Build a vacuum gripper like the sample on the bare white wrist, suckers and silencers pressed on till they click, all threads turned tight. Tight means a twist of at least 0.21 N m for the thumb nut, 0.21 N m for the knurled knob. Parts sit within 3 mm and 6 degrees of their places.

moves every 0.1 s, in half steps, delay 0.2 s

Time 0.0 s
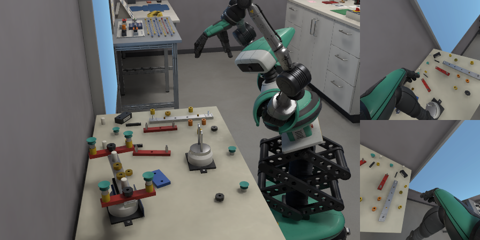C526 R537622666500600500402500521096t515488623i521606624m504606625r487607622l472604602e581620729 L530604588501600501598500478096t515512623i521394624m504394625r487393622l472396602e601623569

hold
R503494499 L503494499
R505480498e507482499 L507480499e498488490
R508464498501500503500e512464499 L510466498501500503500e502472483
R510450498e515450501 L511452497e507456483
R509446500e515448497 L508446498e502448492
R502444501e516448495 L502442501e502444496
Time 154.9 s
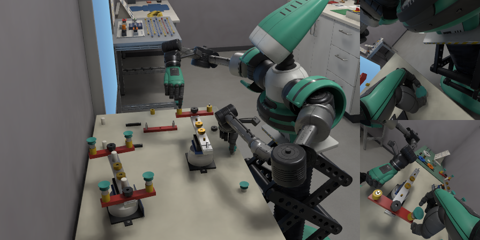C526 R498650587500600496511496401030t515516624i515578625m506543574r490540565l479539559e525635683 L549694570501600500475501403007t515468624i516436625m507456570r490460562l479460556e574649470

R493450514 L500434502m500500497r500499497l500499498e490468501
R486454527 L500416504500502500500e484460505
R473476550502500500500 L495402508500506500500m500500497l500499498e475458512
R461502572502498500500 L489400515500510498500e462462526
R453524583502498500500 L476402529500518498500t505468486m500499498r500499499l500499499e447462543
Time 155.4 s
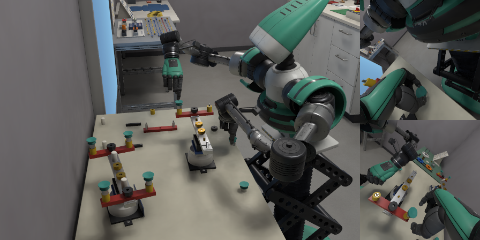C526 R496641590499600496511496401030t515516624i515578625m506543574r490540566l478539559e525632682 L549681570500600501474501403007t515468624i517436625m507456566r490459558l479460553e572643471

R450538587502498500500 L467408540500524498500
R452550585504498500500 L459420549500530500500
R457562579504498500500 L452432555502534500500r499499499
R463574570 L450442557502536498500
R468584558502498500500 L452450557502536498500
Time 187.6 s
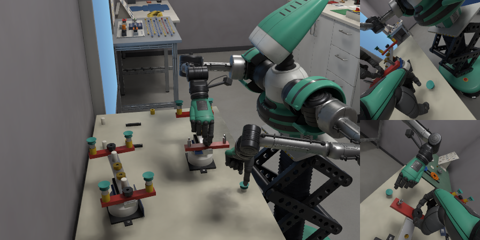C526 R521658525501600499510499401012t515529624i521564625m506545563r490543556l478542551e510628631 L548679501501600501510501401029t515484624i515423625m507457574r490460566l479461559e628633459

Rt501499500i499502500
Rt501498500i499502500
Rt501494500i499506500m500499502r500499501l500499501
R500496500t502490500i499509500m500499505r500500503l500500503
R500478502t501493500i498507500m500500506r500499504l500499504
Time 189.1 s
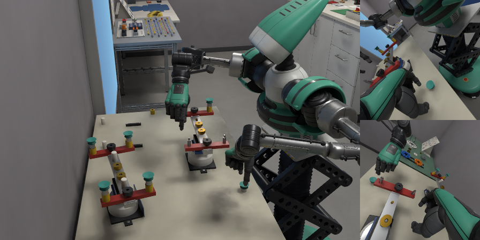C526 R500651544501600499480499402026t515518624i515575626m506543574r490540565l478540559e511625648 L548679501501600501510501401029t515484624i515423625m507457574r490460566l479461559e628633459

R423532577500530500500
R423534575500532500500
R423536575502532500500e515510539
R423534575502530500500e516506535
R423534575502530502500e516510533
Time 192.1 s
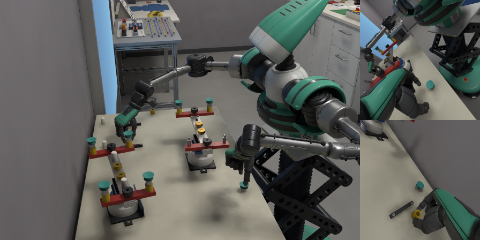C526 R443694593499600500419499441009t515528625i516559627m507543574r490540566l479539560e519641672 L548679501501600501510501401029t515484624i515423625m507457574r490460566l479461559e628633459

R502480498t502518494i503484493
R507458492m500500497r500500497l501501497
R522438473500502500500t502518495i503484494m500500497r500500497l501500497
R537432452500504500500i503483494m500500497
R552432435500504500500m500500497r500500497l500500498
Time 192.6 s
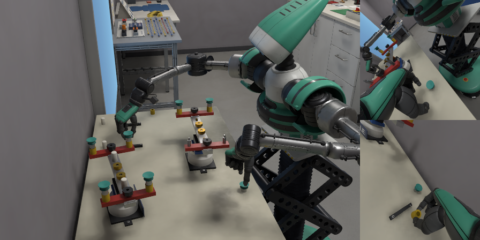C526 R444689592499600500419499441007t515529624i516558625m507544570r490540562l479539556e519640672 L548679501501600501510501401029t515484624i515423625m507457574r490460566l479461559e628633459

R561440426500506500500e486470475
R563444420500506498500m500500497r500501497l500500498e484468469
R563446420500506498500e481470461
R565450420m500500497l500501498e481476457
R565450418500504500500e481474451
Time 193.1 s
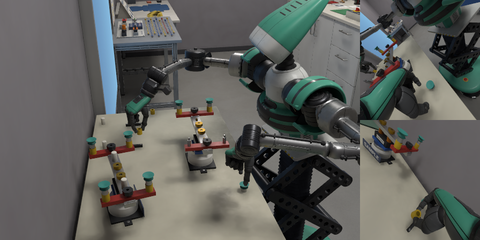C526 R459672575499600500416499445007t515529624i516558626m507544566r490540558l479539553e516633668 L548679501501600501510501401029t515484624i515423625m507457574r490460566l479461559e628633459

R565450418500506500500m500501498r500501499e482470443
R567452418500506500500e482470433
R567452418500506500500r499502499l500501499e486466431
R565452418
R567456418502504500500
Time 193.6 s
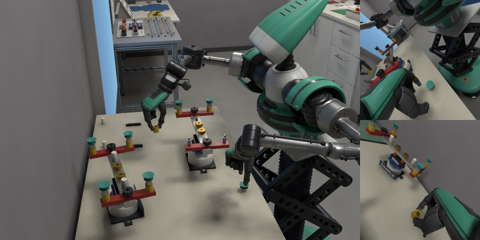C526 R478660555499600500414499449007t515529624i516558626m507545563r490541557l478540552e512626654 L548679501501600501510501401029t515484624i515423625m507457574r490460566l479461559e628633459

R568458416500506498500
R568458416500506500500
R565460418500506500500e512466413
R561468426e515470421
R552482437500504500500e516480435
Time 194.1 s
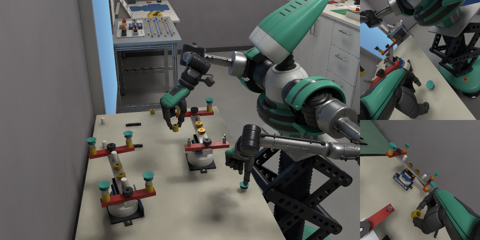C526 R496649534499600501411500453007t515529624i516558626m507545563r490542556l478541551e512618632 L548679501501600501510501401029t515484624i515423625m507457574r490460566l479461559e628633459

R535504460e511492455
R517514479
R506518494
hold
hold
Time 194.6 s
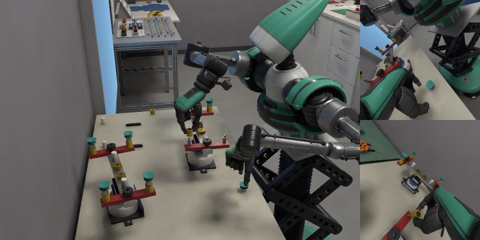C526 R507648523500600501410500456007t515529624i516558626m507545563r490542556l478541551e516613618 L549679501501600501510501401029t515484624i515423625m507457574r490460566l479461559e628633459

R500500500
hold
R498500502498500502500t503517495r500501500l500501500
R496500502
R496504502
R498508500
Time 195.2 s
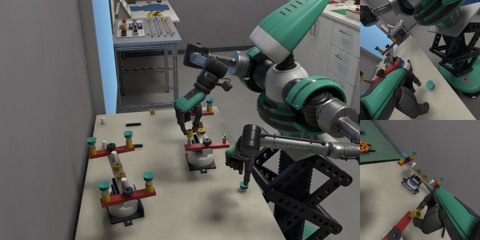C526 R506648523499600500410499456007t516529624i516558626m507545563r490543556l478542551e516614618 L548679501501600501510501401029t515484624i515423625m507457574r490460566l479461559e628633459

R500510500
R502510500
R502512500
R500512500
R500512500
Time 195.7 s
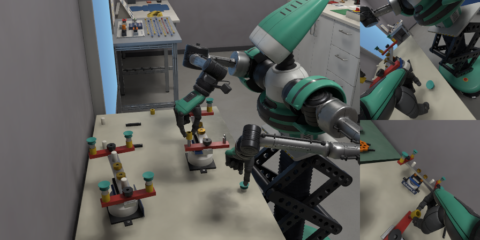C526 R506650523499600500410499456007t516529624i516558626m507545563r490543556l478542551e515615618 L548679501501600501510501401029t515484624i515423625m507457574r490460566l479461559e628633459

R500510500
R500510500
R500510500
R502512500
R502512500
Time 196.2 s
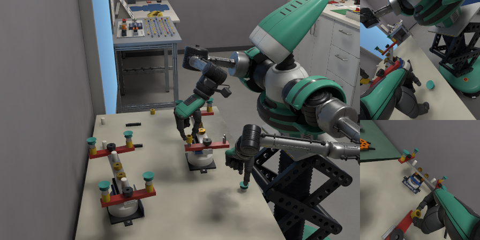C526 R506653523499600500410499456007t516529624i516558626m507545563r490543556l478542551e515617619 L548679501501600501510501401029t515484624i515423625m507457574r490460566l479461559e628633459

R500512500
R500510500
R502510500
R502510500
hold
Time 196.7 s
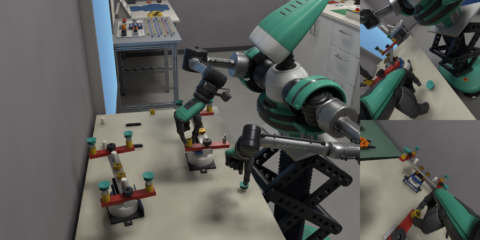C526 R506657523499600500410499456007t516529624i516558626m507545563r490543556l478542551e514618619 L548679501501600501510501401029t515484624i515423625m507457574r490460566l479461559e628633459

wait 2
Rt501509498i501491497
R500500500t500499500i500499500
Ri500501500
Rt500499500i500501500
Rt500498500i500502500
R500496500t500497500i500503500
R500478502t500492500i499512499m500498503r500498503l501498502
R500458506t500491500i499513499m500497505r500497504l500499502
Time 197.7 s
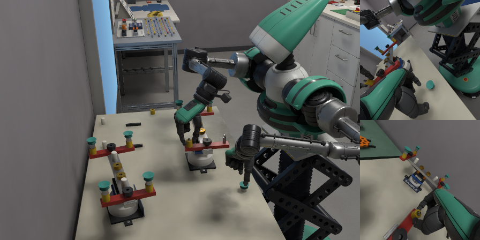C526 R506658523499600500410499456011t516527624i516561626m507545563r490543556l478542551e514619619 L548679501501600501510501401029t515484624i515423625m507457574r490460566l479461559e628633459

R494442526t499494500m500499507r500498507l500499504e503472520
R489438551t500499500m500500506l500499503e499472544
R483448579t500501500m499501506r500500504l501498504e495482572
R478464599t500501500l501499503e494496588
R475476609r500500502l501499504e499502604
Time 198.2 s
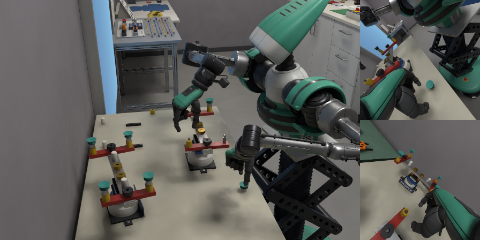C526 R504646530499600500410499456025t515519624i515574625m507543571r490540563l478540555e514614623 L549679500501600501510501401029t515484624i515423625m507457574r490460566l479461559e628633459

R475488613r500500502l501500502
R475492613
R473498612
R473498612
R473500612l500500501e536518599
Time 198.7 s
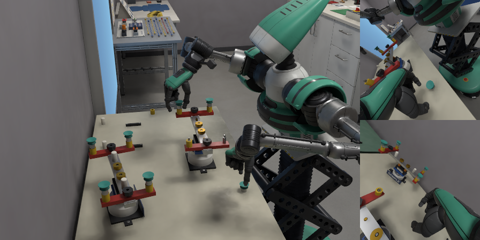C526 R496641558498600499410498456025t515519624i515575625m506543574r490540566l479539559e513616650 L548679501501600501510501401029t515484624i515423625m507457574r490460566l479461559e628633459

R475502611
R475502611
R475504611500502498500
R475504611
R475506611
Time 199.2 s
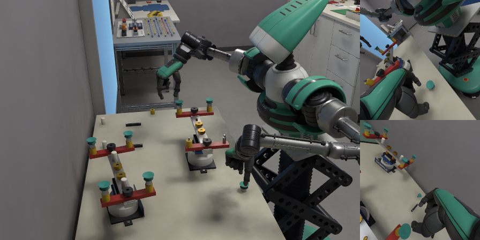C526 R488641587498600500410498456025t515519624i515575625m506543574r490540566l479539560e522622676 L548679501501600501510501401029t515484624i515423625m507457574r490460566l479461559e628633459

R475508611
R475510613
R475510611
R473512610
R475516611
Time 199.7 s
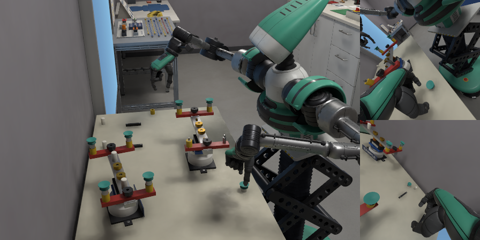C526 R479643615499600499410499456025t515519624i515575625m506543574r490540566l479539560e537628695 L548679501501600501510501401029t515484624i515423625m507457574r490460566l479461559e628633459

R475520609
R475524609
R475532607
R477538603
R478552597
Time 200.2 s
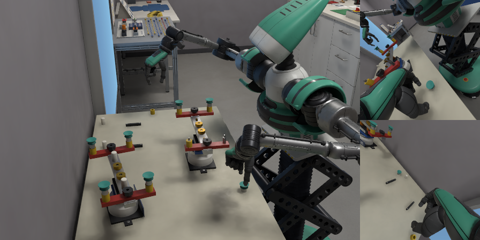C526 R471649644499600499410499456025t515519624i515575625m506543574r490540566l479539560e553631704 L548679501501600501510501401029t515484624i515423625m507457574r490460566l479461559e628633459

R480566585
R486586565e527508510
R491598546e522510507
R494596524500500500500e514508505
R497584510e508504503
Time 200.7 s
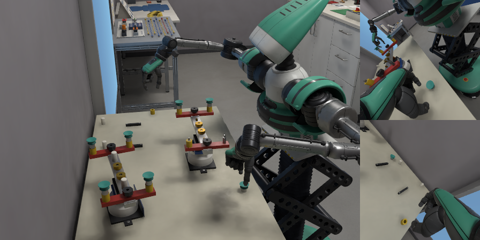C526 R465666665499600499410499456025t515519624i515575625m506543574r490540566l479539560e563633708 L548679501501600501510501401029t515484624i515423625m507457574r490460566l479461559e628633459

R502568502
R502548500
R500522500
R500506500
hold
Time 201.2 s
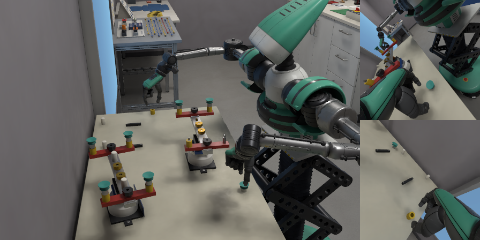C526 R464684667500600499410499456025t515519624i515575625m506543574r490540566l479539560e565634709 L548679501501600501510501401029t515484624i515423625m507457574r490460566l479461559e628633459

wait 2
R500500500
R500510500t500505500i500496500
R498526500
R496538498502500498500
R498542498t500504500i500496500
R498534500
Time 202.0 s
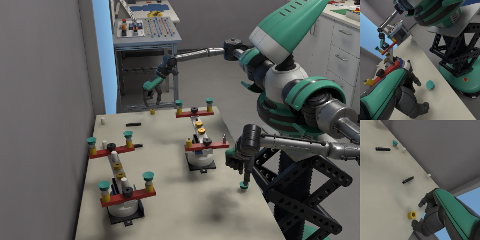C526 R464687667499600499410499456020t515523624i515572625m506543574r490540566l479539560e564634709 L548679501501600501510501401029t515484624i515423625m507457574r490460566l479461559e628633459

R500520502t500504500i500496500
R500508500t500504500i500496500
Rt499504500
Rt499504500i499496500
R500498500t500504500i500496500
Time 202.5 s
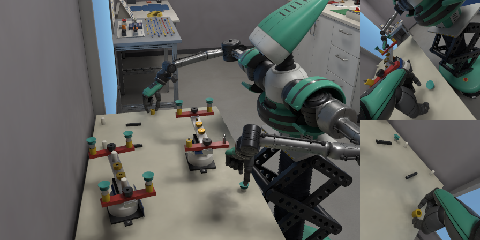C526 R464694667500600500410500456013t516528624i516568625m506543574r490540566l479539560e563635708 L548679501501600501510501401029t515484624i515423625m507457574r490460566l479461559e628633459

Rt500504500i500496500
Rt500500499i500499500
Rt501506498i501493498m500500499r500500499l500500499
R500488500t502513496i502487496m500500497r500500497l500500497
R500468500t502517495i503484495l501500497
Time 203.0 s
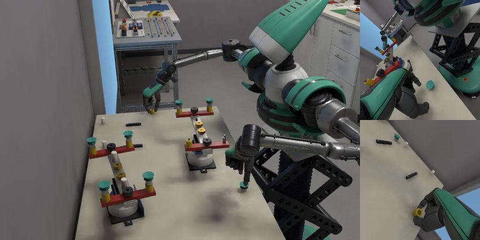C526 R464694667500600500410500456007t515532625i515565626m506543574r490540566l479539560e563635708 L548679501501600501510501401029t515484624i515423625m507457574r490460566l479461559e628633459

R500440500i502485495m500500497r500500497
R502416498i502485495m500500497r500500497l501501497
R505400492m500500497
R507392486m500500497r500500497l500500498
R510392475500502500500m500500497r500501497l500500498
